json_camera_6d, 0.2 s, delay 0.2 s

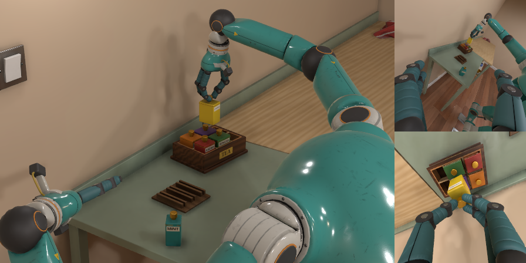R 40 -110 1944, -12 82 56, -87 19 -46, 7, tips 0 -13 146, 12 11 147, -12 12 147. L -220 114 1222, 19 -15 97, 92 -31 -23, 126, tips 0 75 145, 12 -74 147, -12 -74 147. Base. Camera 918, 1 -91 -42
{"right": {"position": [0.040, -0.110, 1.944], "rotation": [0.485, 0.545, -0.684, -0.866, 0.189, -0.463], "gripper": 0.007, "thumb": [0.000, -0.013, 0.146], "index": [0.012, 0.011, 0.147], "middle": [-0.012, 0.012, 0.147]}, "left": {"position": [-0.220, 0.114, 1.222], "rotation": [-0.331, -0.940, -0.078, 0.925, -0.307, -0.225], "gripper": 0.126, "thumb": [0.000, 0.075, 0.145], "index": [0.012, -0.074, 0.147], "middle": [-0.012, -0.074, 0.147]}, "base": [0.000, 0.000, 0.000]}

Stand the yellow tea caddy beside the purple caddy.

{"right": {"position": [0.064, -0.115, 2.003], "rotation": [0.375, 0.571, -0.730, -0.921, 0.143, -0.361], "gripper": 0.000, "thumb": [0.000, -0.004, 0.142], "index": [0.012, 0.004, 0.144], "middle": [-0.012, 0.003, 0.144]}, "left": {"position": [-0.220, 0.114, 1.221], "rotation": [-0.331, -0.940, -0.077, 0.925, -0.307, -0.225], "gripper": 0.126, "thumb": [0.000, 0.075, 0.145], "index": [0.012, -0.074, 0.147], "middle": [-0.012, -0.074, 0.147]}, "base": [0.000, 0.000, 0.000]}
